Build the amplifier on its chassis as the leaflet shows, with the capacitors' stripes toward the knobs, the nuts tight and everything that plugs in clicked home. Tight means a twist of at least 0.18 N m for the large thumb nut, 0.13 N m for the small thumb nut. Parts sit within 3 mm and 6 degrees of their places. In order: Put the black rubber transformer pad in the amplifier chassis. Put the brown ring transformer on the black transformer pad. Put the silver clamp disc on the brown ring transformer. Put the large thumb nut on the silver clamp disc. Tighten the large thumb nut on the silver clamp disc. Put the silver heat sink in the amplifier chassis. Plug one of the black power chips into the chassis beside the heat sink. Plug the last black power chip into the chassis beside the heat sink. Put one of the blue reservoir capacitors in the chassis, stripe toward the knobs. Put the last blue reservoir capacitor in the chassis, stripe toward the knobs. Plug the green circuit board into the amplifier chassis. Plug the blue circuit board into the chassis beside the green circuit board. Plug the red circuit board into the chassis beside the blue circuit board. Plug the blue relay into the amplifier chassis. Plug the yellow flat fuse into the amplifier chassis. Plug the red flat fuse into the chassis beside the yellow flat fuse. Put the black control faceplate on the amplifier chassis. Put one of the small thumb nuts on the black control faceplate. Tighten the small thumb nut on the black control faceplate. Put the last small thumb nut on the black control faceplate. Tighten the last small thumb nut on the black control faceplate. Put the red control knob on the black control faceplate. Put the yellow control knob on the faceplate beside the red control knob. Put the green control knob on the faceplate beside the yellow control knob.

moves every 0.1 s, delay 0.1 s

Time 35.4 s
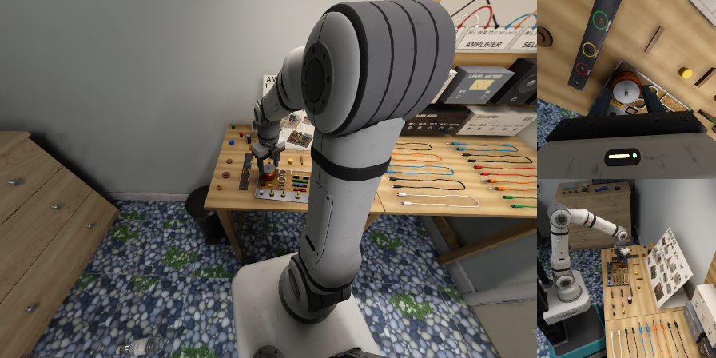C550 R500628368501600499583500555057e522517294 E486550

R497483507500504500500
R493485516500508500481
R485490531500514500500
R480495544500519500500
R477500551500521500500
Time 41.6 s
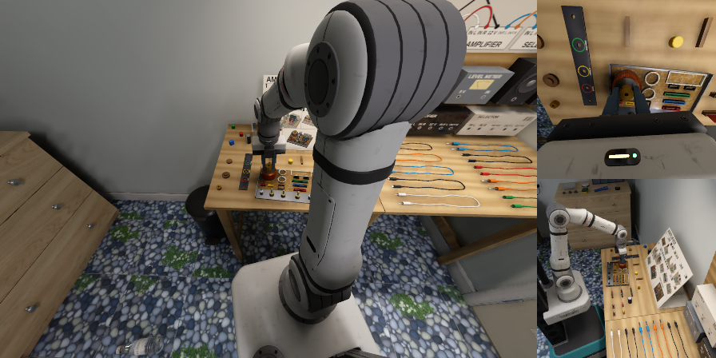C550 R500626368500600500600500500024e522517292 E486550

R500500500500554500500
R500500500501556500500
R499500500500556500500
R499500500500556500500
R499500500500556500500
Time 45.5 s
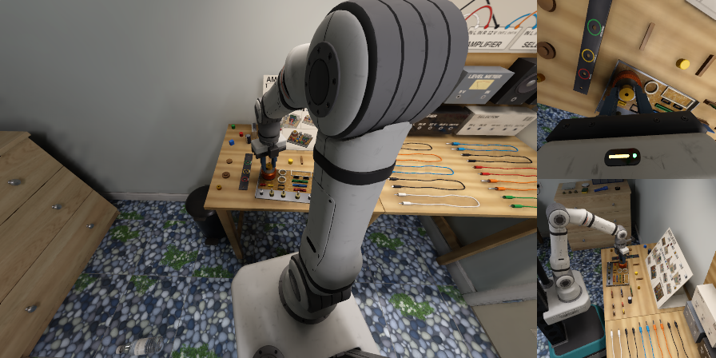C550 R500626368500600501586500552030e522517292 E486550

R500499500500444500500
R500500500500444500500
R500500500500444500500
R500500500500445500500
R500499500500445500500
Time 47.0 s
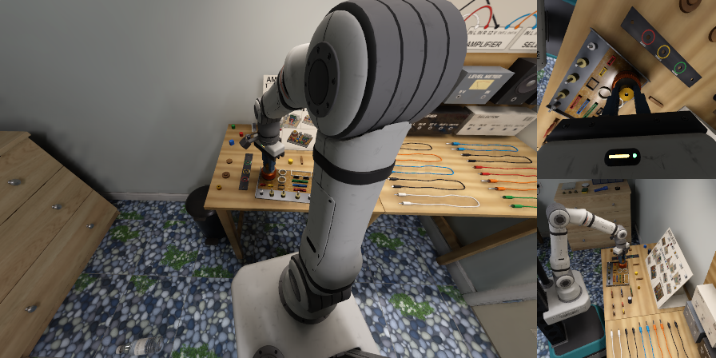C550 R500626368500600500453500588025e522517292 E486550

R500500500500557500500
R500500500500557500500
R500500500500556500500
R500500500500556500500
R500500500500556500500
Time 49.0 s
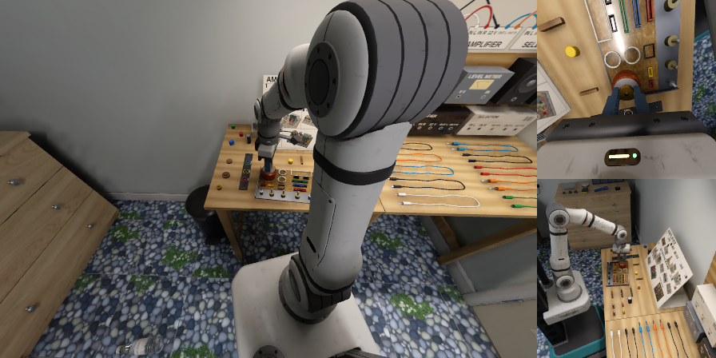C550 R500626368500600501467501405024e522517292 E486550

R500499500500545500500
R500499500500532500500
R500499500500517500500
R500499500500506500500
hold
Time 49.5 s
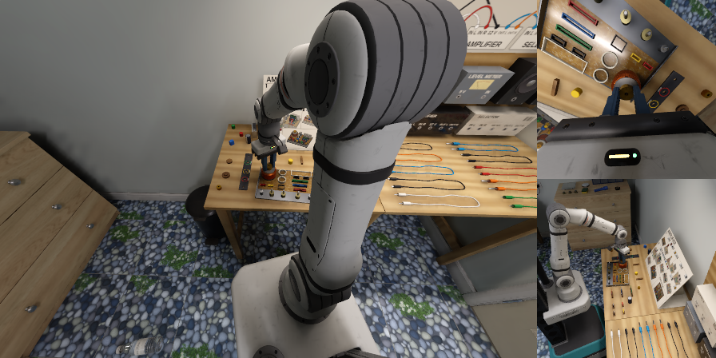C550 R500626368500600500415500448024e522517292 E486550

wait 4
R500498500
hold
hold
R500498500500489500514
R500498500500476500507
R500498500500461500500
R500500499500451500500
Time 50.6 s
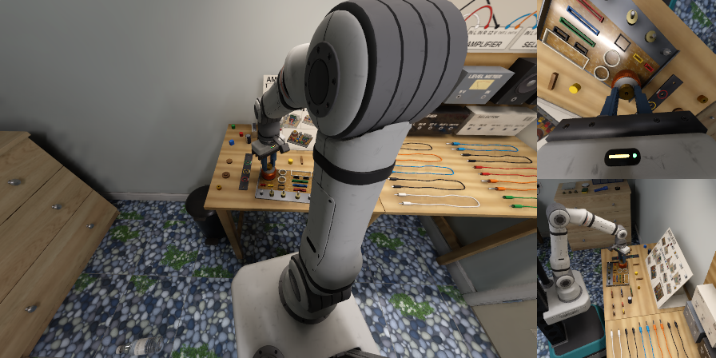C550 R500626368500600501424501435032e522517292 E486550

R500501499500446500500
R500500500500445500500
R500500500500444500500
R500500500500444500500
R500500500499445500500
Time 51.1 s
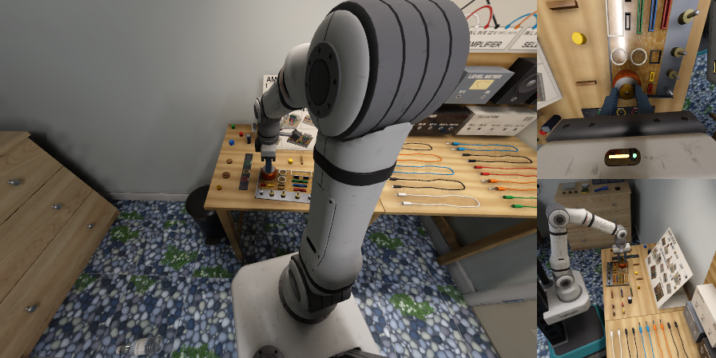C550 R500626368500600501509501400031e522517292 E486550

R500500500499445500500
R501500500500445500500
R501499500500444500500
R500499500500444500500
R499500500500445500500
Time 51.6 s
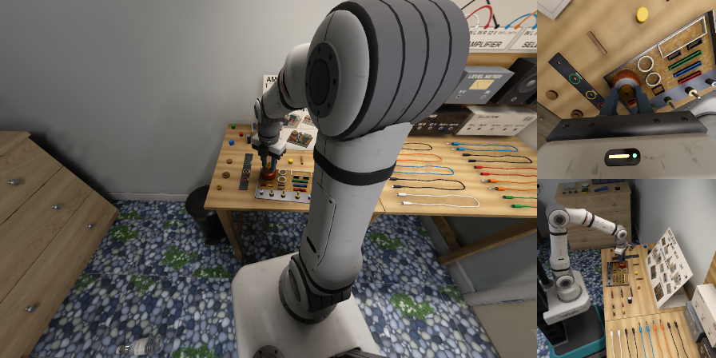C550 R500626368500600501593500464031e522517292 E486550

R500500499500445500500
R500500500500445500500
R500500500500444500500
R500500500500444500500
R500500500500445500500
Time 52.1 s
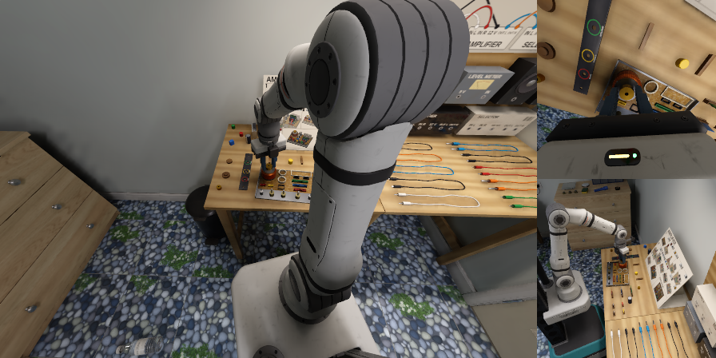C550 R500626368500600501586500552031e522517292 E486550

R500500500500445500500
R500500500500444500500
R500499500500444500500
R500500500500445500500
R500500500500445500500
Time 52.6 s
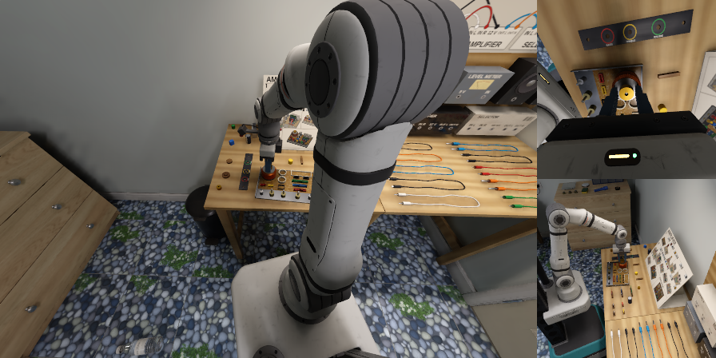C550 R500626368500600501501499600031e522517292 E486550

R501500500500445500500
R500499500500446500487
R500500500500456500500
R500500500500470500500
R500500500500494500500
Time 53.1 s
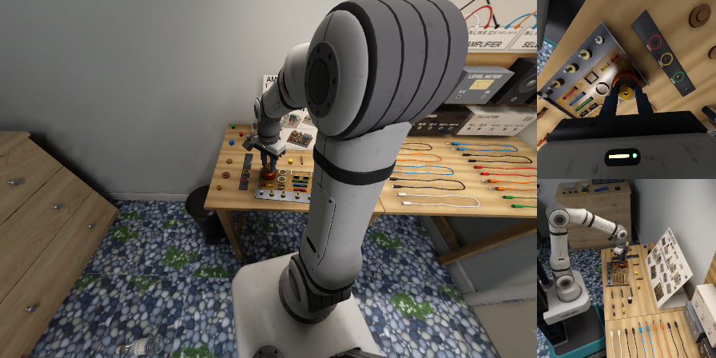C550 R500626368500600500420500560028e522517292 E486550

R500500500500517500500
R500500500501537500500
R500500500500549500500
R500500500500555500504
R500500500500556500500
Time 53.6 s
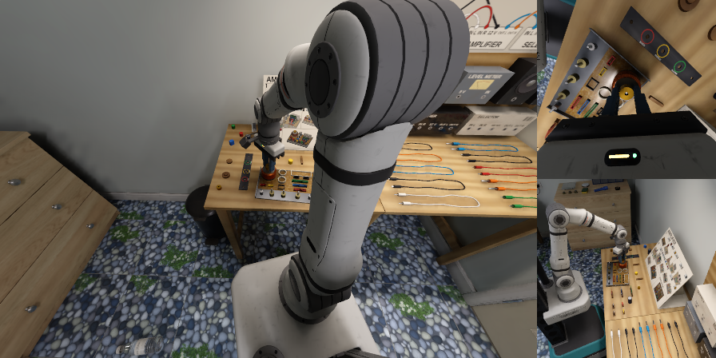C550 R500626368500600500446500584025e522517292 E486550

R500500500500556500500
R500500500500555500500
R500500500500555500500
R500500500500556500500
R500500500500556500500
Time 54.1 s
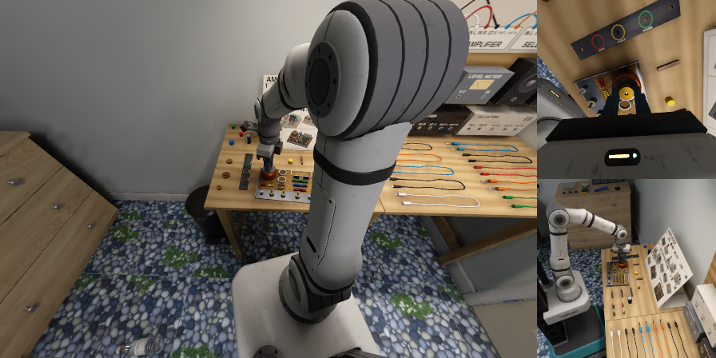C550 R500626368500600500542500591025e522517292 E486550

R500499500500555500500
R500499500500555500500
R500499500500556500500
R500499500500556500500
R500499500500556500500
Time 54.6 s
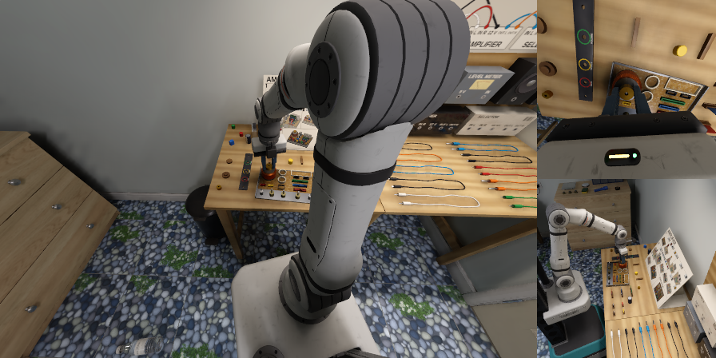C550 R500626368500600501599500512025e522517292 E486550

R500499500500555500500
R500499500500555500500
R500499500500556500500
R500499500500556500500
R500499500500556500500
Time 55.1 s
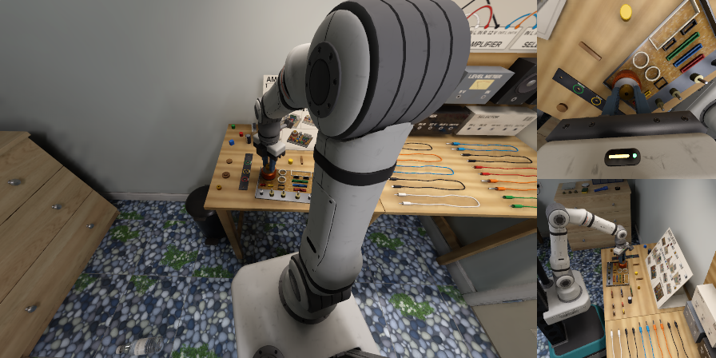C550 R500626368500600501562501422025e522517292 E486550

R500499500500556500500
R500499500500555500500
R500499500500555500500
R500499500500556500500
R500499500500554500500
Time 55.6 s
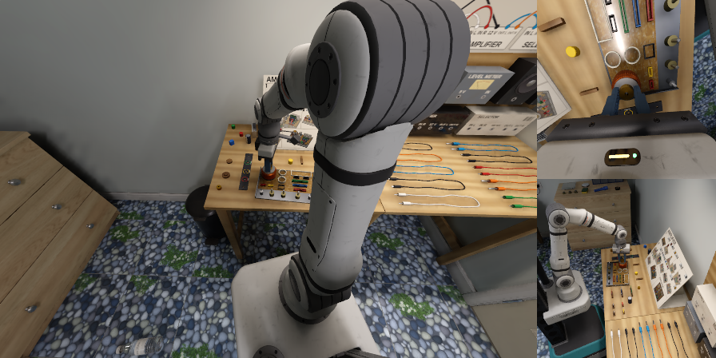C550 R500626368500600501467501406025e522517292 E486550

R500499500500544500500
R500499500500532500500
R500499500500518500500
hold
hold
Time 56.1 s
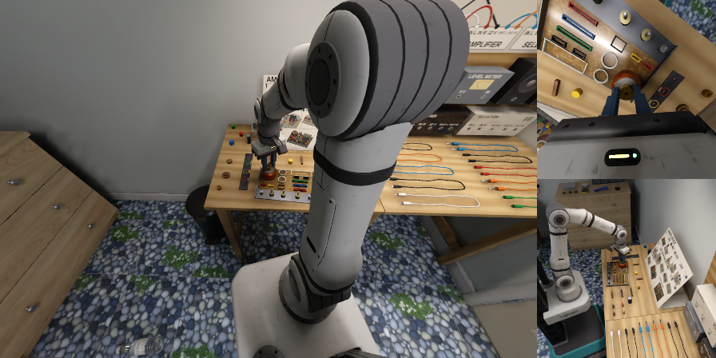C550 R500626368500600501414501449025e522517292 E486550

hold
R500499500500489500515
R500499500500475500505
R500499500500461500500
R500499500500451500500
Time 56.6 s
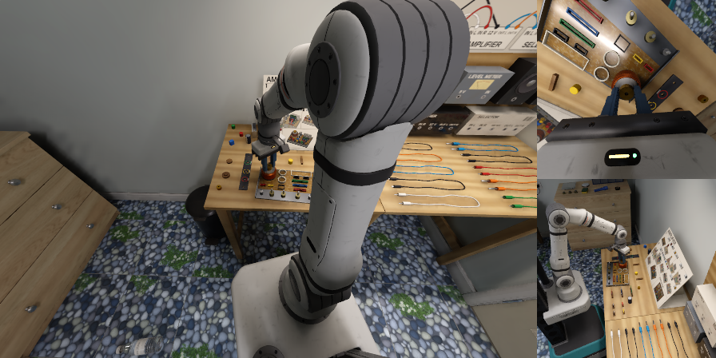C550 R500626368500600501428501431030e522517292 E486550

R500500500499446500500
R500500500499444500500
R500500500500444500500
R500500500500444501500
R500500500500445500500
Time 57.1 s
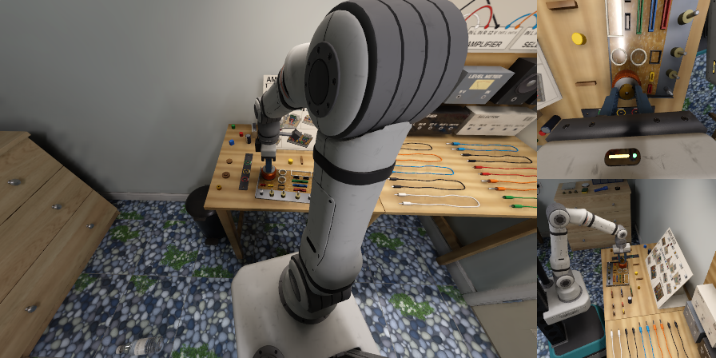C550 R500626368500600501509501400030e522517292 E486550

R500500500500445500500
R500500499500444500500
R500500500500444500500
R500500500500445500500
R500500500500445500500
